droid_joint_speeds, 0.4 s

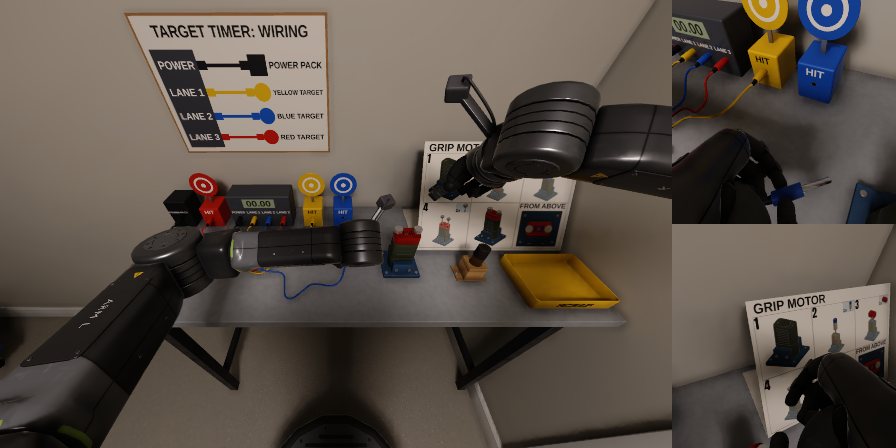R joints 129 54 -103 123 -110 85 -57, 488 -206 252, 33 33 -88, 71 -70 0, 15, tips 17 26 106, 17 68 108, 7 43 74, -10 41 66, -21 39 59. L joints 80 10 -84 103 42 -100 143, 482 -61 49, 20 -44 -88, -68 -71 20, 2, tips 18 -34 106, 19 -58 108, 7 -44 64, -10 -42 57, -22 -41 52. Torso joints 256. Base. Head 0 38. Camera 115 -2 502, 74 0 -67, 0 -100 0

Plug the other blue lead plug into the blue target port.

[0.00, 0.00, 0.00, 0.00, 0.00, 0.00, 0.00, 0.84, 0.000, 0.000, 0.000, 0.000, 0.000, 0.000, 0.000, 0.000, 0.000, 0.000, 0.000, 0.000, 0.000, 0.000, 0.000, -0.03, -0.09, 0.13, -0.45, 0.10, -0.10, 0.31, 1.00, 0.000, 0.000, 0.000, 0.000, 0.000, 0.000, 0.000, 0.000, 0.000, 0.000, 0.000, 0.000, 0.000, 0.000, 0.000, 0.001, 0.000, 0.000, 0.000, 0.00, 0.00]
